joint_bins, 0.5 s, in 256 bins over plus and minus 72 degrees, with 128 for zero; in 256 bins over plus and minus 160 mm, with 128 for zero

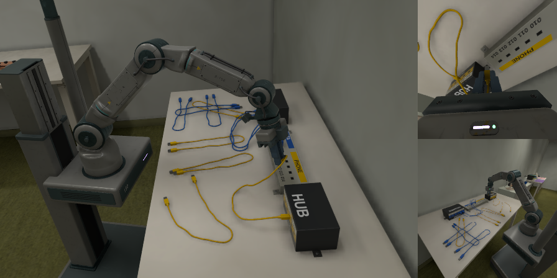R joints -7 40 -15 74 5 52 19, 723 -52 134, 26 -12 -96, 42 91 0, 13. Torso joints 408. Base. Camera 755 -984 816, -22 81 -54, 97 21 -8

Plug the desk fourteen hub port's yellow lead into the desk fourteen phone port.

155 118 164 155 134 75 67 0 128 128 128 128
